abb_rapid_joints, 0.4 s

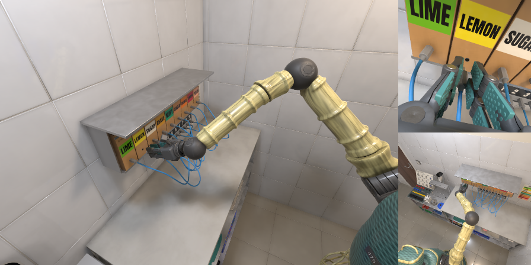R joints 139 24 26 94 -129 -46 -69, 993 -301 379, 86 -33 -38, -35 -94 0, 16. Torso joints 651. Base. Camera 713 314 919, 9 -81 -57, -99 -10 -2
MoveAbsJ [138.7,24.0,26.1,94.4,-128.7,-45.9,-68.6], vmax, fine, tool0;
g_MoveTo 15.7;
Set_torso [650.6];
Set_base [0.0,0.0,0.0];

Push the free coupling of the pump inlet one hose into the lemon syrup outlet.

MoveAbsJ [137.8,22.8,25.7,91.8,-126.4,-46.2,-69.4], vmax, fine, tool0;
g_MoveTo 8.2;
Set_base [0.1,0.0,0.0];
